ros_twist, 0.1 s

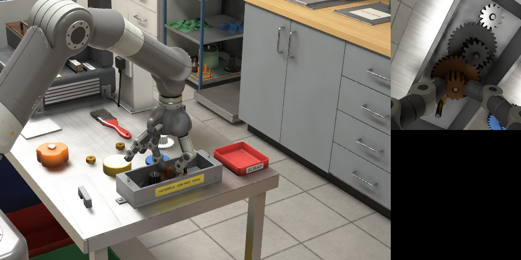R 633 94 67, 0 0 -100, -39 92 0, 20, tips 0 -23 175, 30 113 166, 0 20 177, -30 111 168. Camera -233 -1142 919, 55 71 -44, 80 -60 2

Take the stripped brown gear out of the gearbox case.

twist: {linear: {x: 0.000, y: 0.000, z: 0.066}, angular: {x: 0.00, y: 0.00, z: 0.00}}
gripper: {position: 0.005}
thumb: {thumb_x: 0.000, thumb_y: 0.000, thumb_z: 0.000}
index: {index_x: 0.000, index_y: -0.024, index_z: 0.019}
middle: {middle_x: 0.000, middle_y: 0.000, middle_z: 0.000}
ring: {ring_x: 0.000, ring_y: -0.045, ring_z: 0.030}
